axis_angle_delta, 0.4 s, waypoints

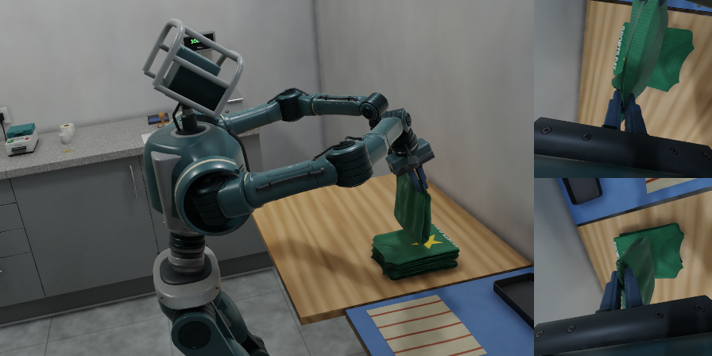R 605 -95 273, 34 5 -94, -94 0 -34, 7. L 606 32 274, 35 -5 -94, -94 -1 -35, 7. Base. Camera -27 -1456 970, 15 91 -39, 97 -20 -11

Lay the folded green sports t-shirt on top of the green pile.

right position: 10.8 0.4 -2.8; rotation: -0.01 -1.00 0.05 13.8; gripper: 0.4
left position: 10.7 0.5 -2.8; rotation: 0.03 -1.00 0.01 13.5; gripper: 0.4
